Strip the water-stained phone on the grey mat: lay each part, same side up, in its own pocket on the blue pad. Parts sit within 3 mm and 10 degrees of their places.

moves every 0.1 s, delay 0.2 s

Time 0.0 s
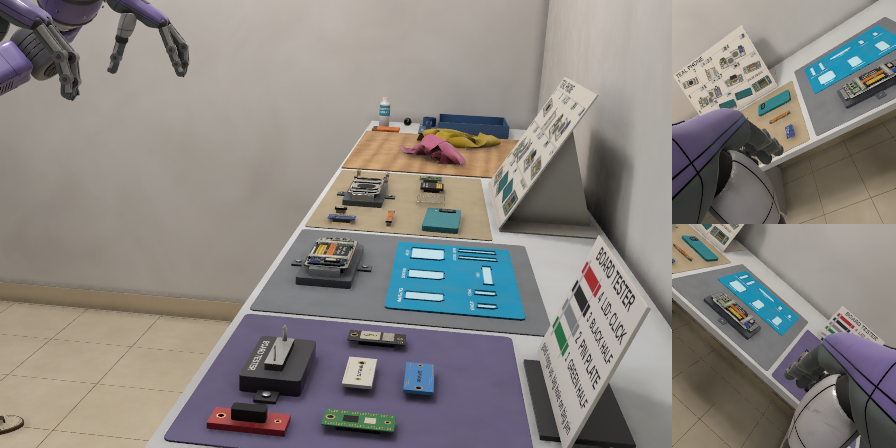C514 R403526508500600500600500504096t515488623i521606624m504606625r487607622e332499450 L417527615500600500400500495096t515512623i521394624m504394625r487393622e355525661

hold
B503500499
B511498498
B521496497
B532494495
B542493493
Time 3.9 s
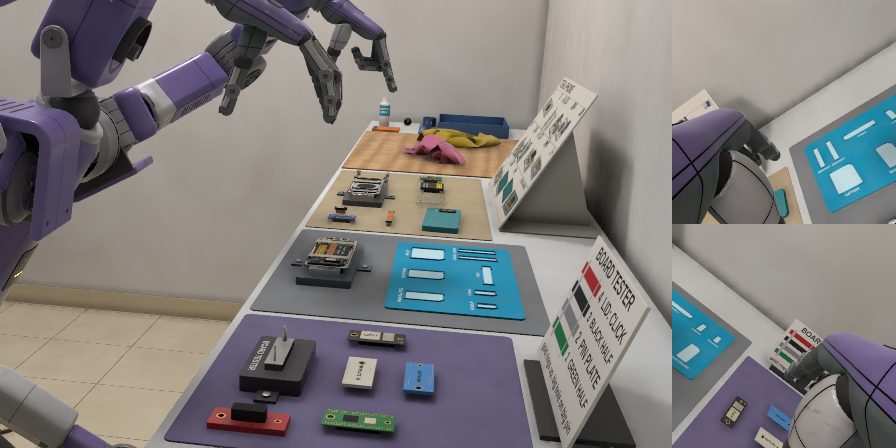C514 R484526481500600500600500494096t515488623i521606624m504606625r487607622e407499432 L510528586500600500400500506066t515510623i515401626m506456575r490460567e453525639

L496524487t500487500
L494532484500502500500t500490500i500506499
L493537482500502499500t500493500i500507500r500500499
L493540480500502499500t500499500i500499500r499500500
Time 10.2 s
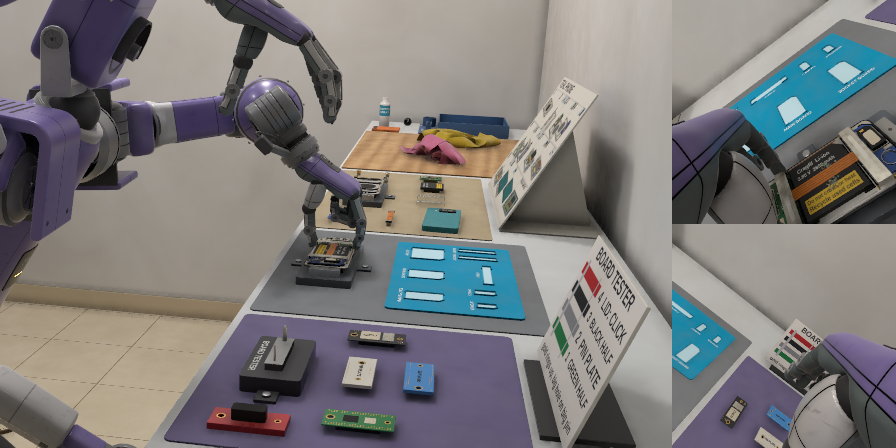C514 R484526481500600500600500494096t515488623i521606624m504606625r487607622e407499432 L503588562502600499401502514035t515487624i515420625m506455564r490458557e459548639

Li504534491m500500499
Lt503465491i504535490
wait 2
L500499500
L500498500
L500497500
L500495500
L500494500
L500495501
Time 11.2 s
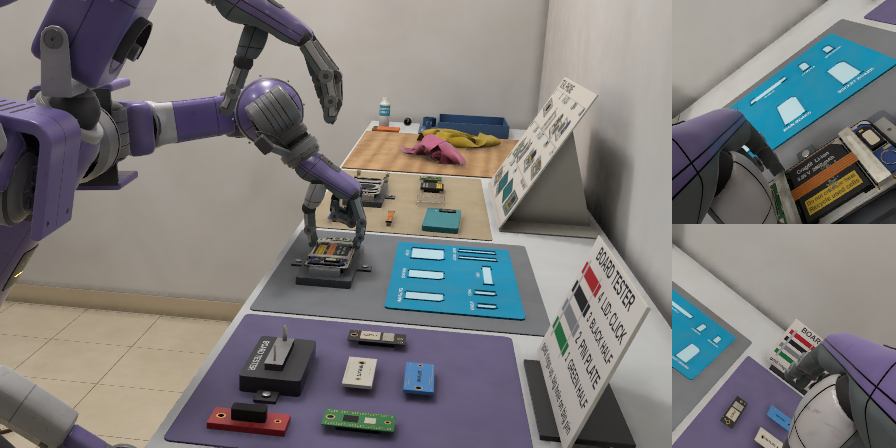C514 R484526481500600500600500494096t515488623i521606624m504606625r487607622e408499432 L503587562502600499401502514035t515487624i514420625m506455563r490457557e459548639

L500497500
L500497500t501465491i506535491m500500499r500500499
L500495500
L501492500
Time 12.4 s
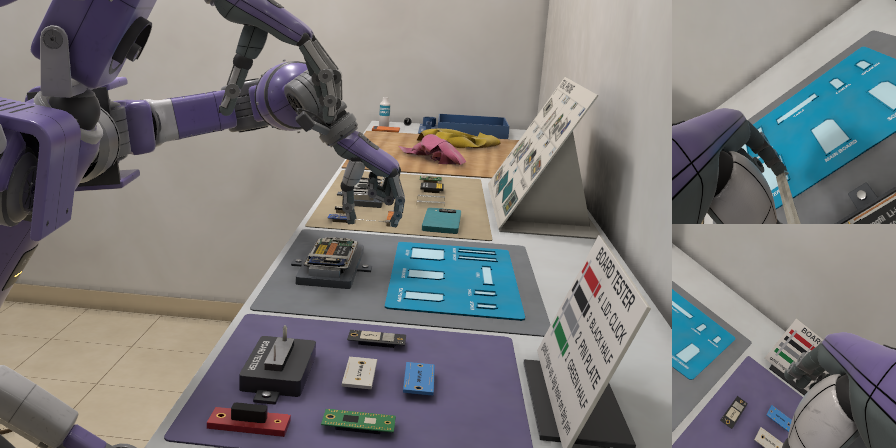C514 R484526481500600500600500494096t515488623i521606624m504606625r487607622e407499432 L523579568502600499401502514034t514487624i516420625m506455562r490457556e461545637

L554507516e513501484
L552509515
L550509515t504465491
L545511513
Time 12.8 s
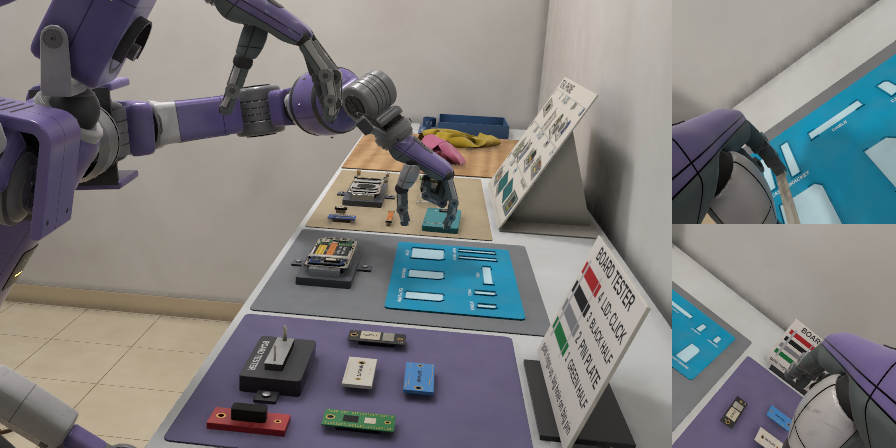C514 R484526481500600500600500494096t515488623i521606624m504606625r487607622e407498432 L546581575501600499401501514034t514487624i516420625m506455562r490457556e467546630

L536512511
L526513508
L515511504
L507509501
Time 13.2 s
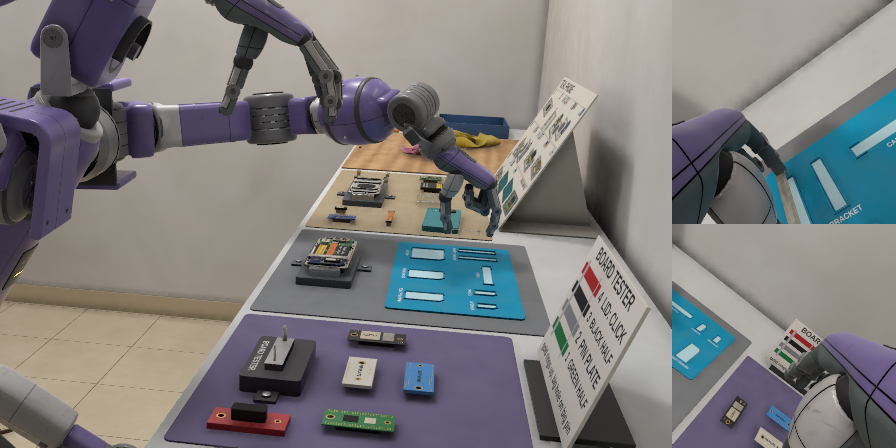C514 R484526481500600500600500494096t515488623i521606624m504606625r487607622e407499432 L561586580502600499401502514034t514487624i516420625m506455562r490457556e472549622

L502505500
L500502500t505465491
hold
hold
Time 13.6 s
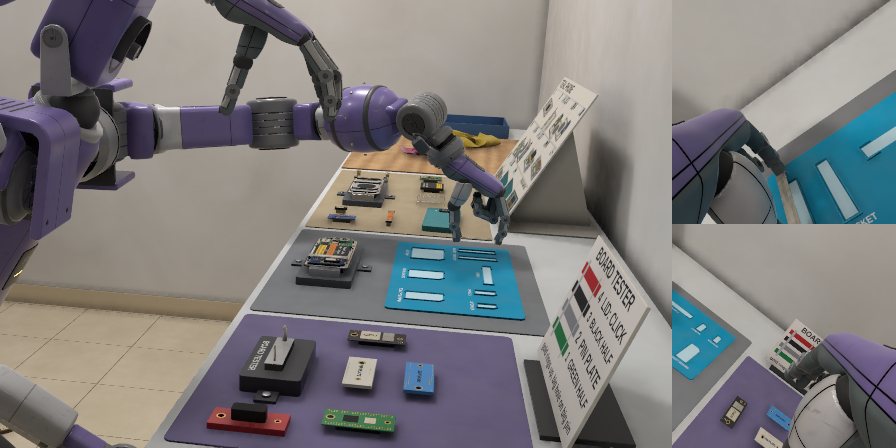C514 R484526481500600500600500494096t515488623i521606624m504606625r487607622e407499432 L563588580502600499401502514034t515487624i516420625m506455562r490457556e473550620

L501502499507498499500
L501504498512497498500
L500505496511497498500
L500506498508498499500
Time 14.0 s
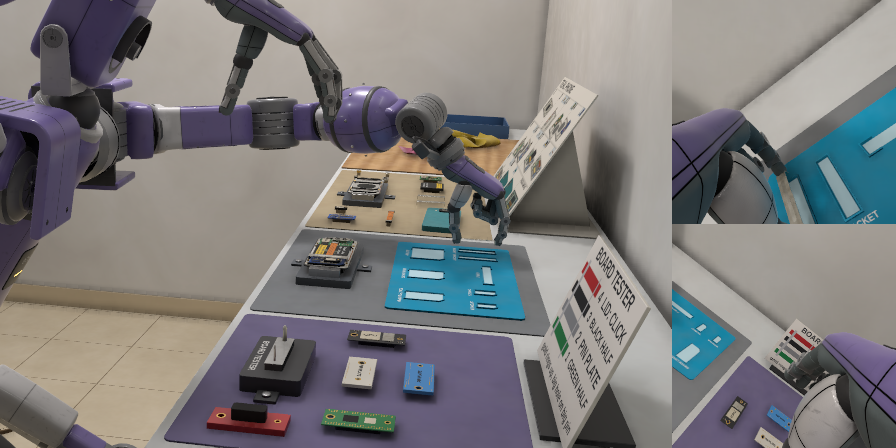C514 R484526481500600500600500494096t515488623i521606624m504606625r487607622e407499432 L563589580503600508401502512035t516487624i516420625m506455562r490457556e474550619

L500506499
L500505500
L500503501
hold
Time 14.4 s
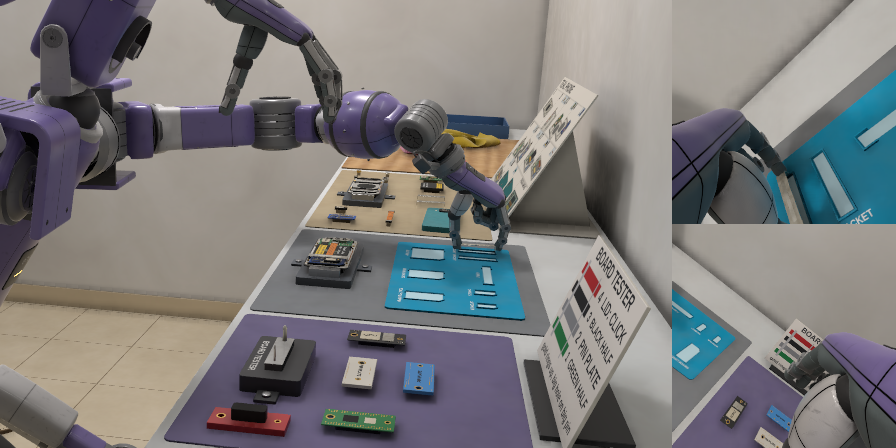C514 R484526481500600500600500494096t515488623i521606624m504606625r487607622e407499432 L563592580504599515401502511035t516487624i516420625m506455562r490457556e475550617

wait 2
L500500500500502500500
L501500501500504500500
L501500501500504500500
Le500497501
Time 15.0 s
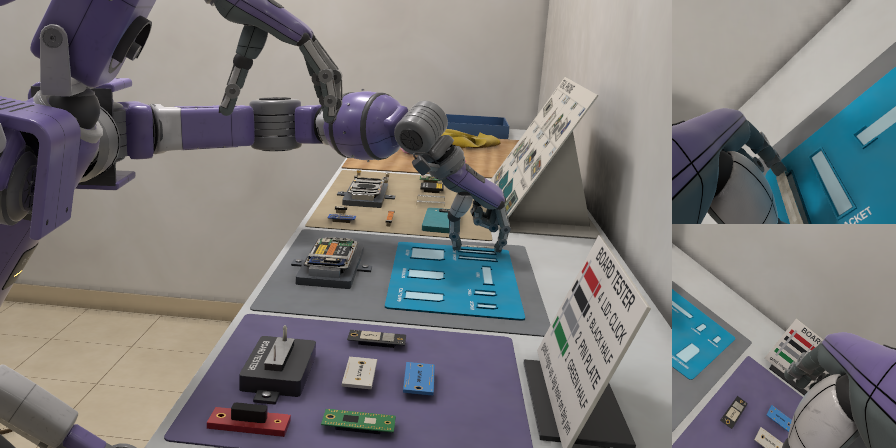C514 R484526481500600500600500494096t515488623i521606624m504606625r487607622e407499432 L563592580504599515401502512035t517487624i516420625m506455562r490457556e474550617

hold
hold
hold
hold
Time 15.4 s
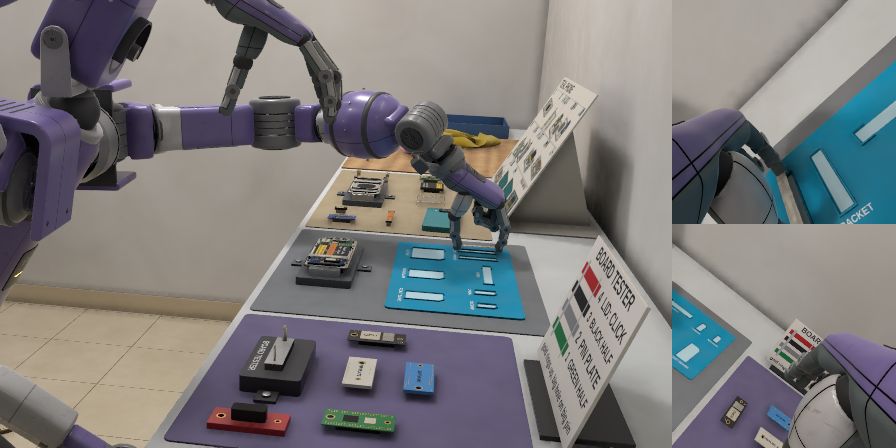C514 R484526481500600500600500494096t515488623i521606624m504606625r487607622e408499432 L564592580505599515401502515035t517487624i516420625m506455562r490457556e474550618

Lt500482497i501518497
Lt501500500i500501500
Lt500501500i500499500
Lt500501500i500498500
Lt500501500i500498500
Lt500502500i500498500
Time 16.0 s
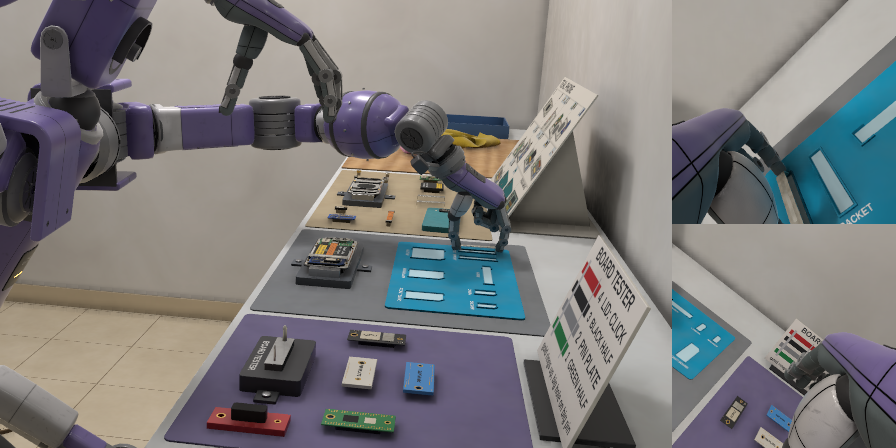C514 R484526481500600500600500494096t515488623i521606624m504606625r487607622e408499432 L564592580505599515401502515038t517490624i515417625m506455562r490457556e474550618

Lt499504500i500496500m500501504r500502504
Lt499502500i500497500m500501506r500501505
L500499500t499500500i499500500m500499507r500501505
L500496500t499499500i500502500m500500506r500501506
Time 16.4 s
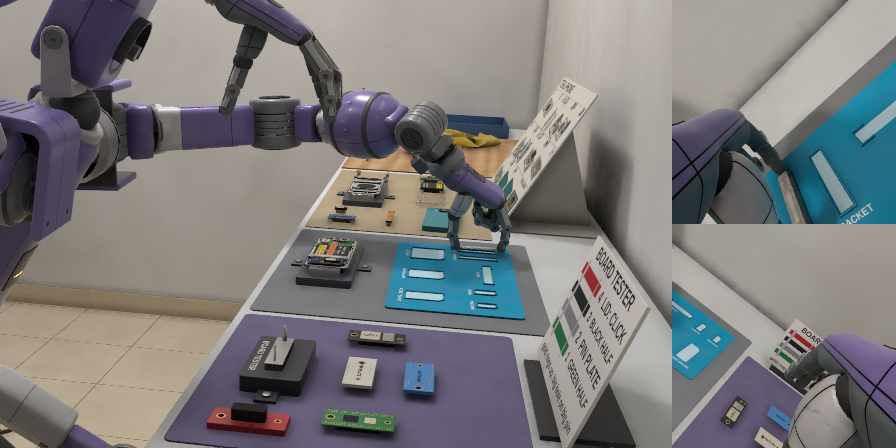C514 R484526481500600500600500494096t515488623i521606624m504606625r487607622e408499432 L564592580505599515401502515043t516492624i515414625m506456566r490458559e474550618

L498490499m500500505
L495486498t499499500i500501500m500501504r500501504
L487483493499500500500
L477483486498500500500m500500502
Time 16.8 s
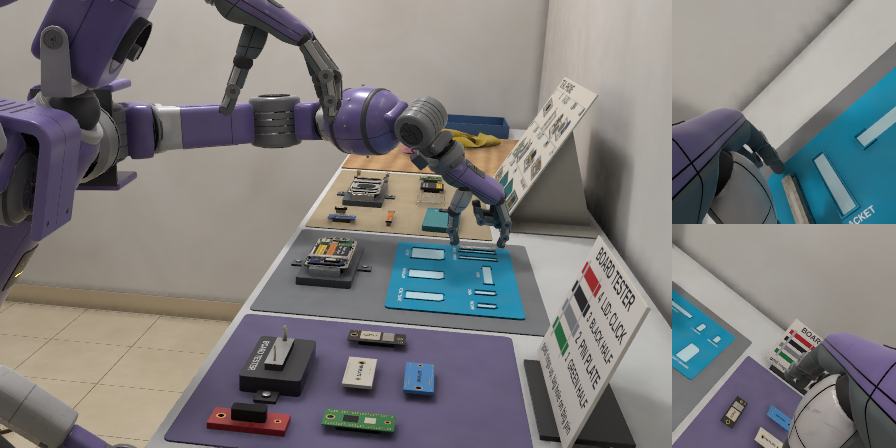C514 R484526481500600500600500494096t515488623i521606624m504606625r487607622e408499432 L563588580505599515401502515041t515491624i515416625m506456572r490459565e474548618

L467484481498499501500m500500501
L459487477497499501500e491492515
L454491474497500501500e491492514
L453495473497500501500e494495509
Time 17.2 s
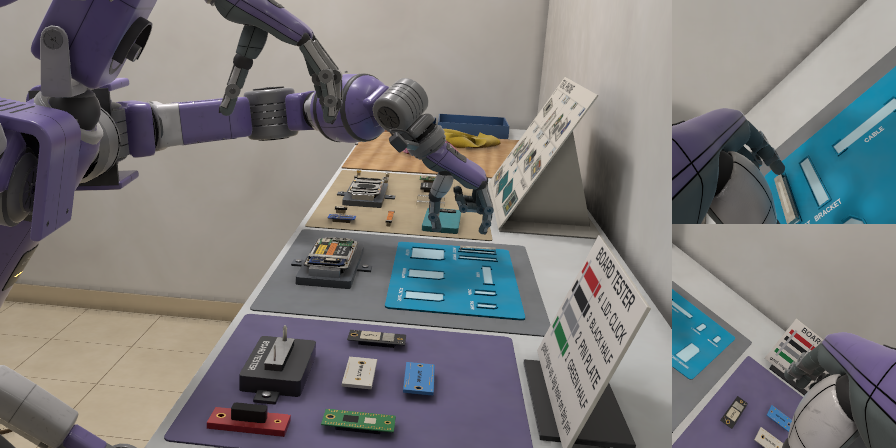C514 R484526481500600500600500494096t515488623i521606624m504606625r487607622e408499432 L550581572505599512401503514040t515491624i515416625m506456574r490459566e471545624

L453496472496500502500e495496507
L453498473496500502500
L453499472497500502500
L453501472497500502500
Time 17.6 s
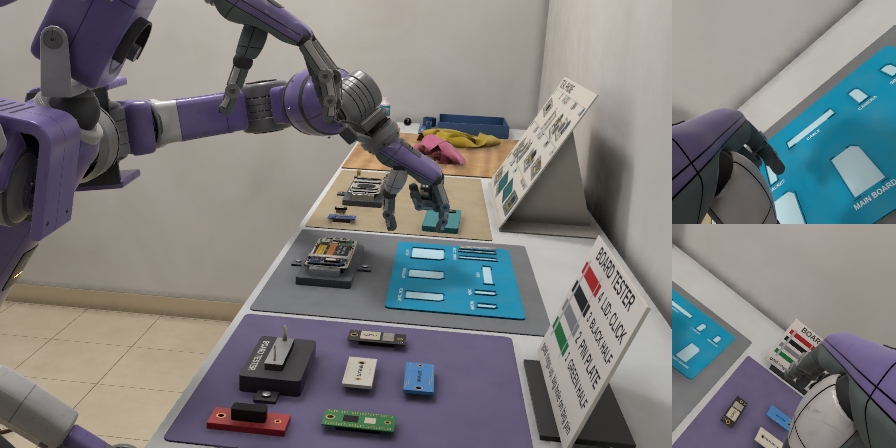C514 R484526481500600500600500494096t515488623i521606624m504606625r487607622e408499432 L530580560504600507401503514040t515491624i515416625m506456574r490459566e468543627

L454504472496500501500
L454506473496500501500e504498493
L460508477
L467510481498500502500
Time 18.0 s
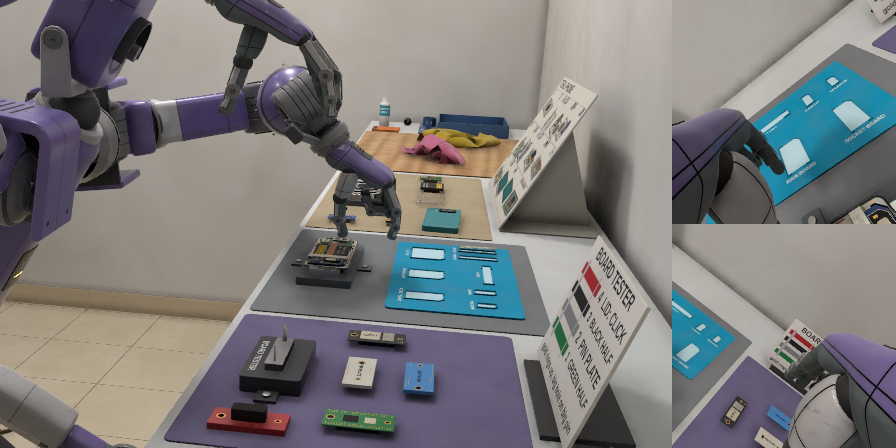C514 R484526481500600500600500494096t515488623i521606624m504606625r487607622e407499432 L510581549503600502401503514040t515491624i515416625m506456574r490459566e469543625

L479513487
L490513494
L497511498
L500508500
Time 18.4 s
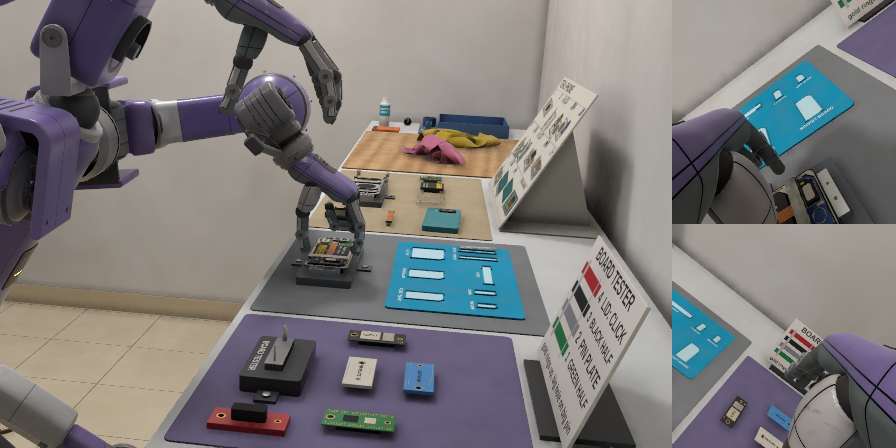C514 R484526481500600500600500494096t515488623i521606624m504606625r487607622e407499432 L500586543502600500401502513040t515491624i515416625m506456574r490459566e472545622

hold
L500502500
hold
hold
